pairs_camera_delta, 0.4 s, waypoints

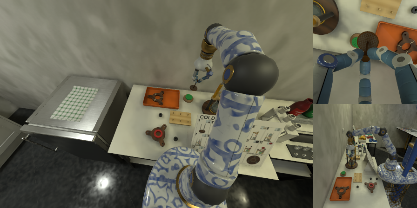R 241 -141 688, 0 60 80, -90 -34 26, 7, tips 0 -11 146, 11 6 146, -10 6 146. Base. Head 8 53. Camera 775, 0 -60 -80

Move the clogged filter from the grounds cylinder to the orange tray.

position x=-75 y=+21 z=+128 rotation rx=+0.3 ry=-0.2 rz=+0.1 grip=+5 thumb thumb_x=+1 thumb_y=+19 thumb_z=-11 index index_x=-26 index_y=-16 index_z=-20 middle middle_x=+24 middle_y=-13 middle_z=-17
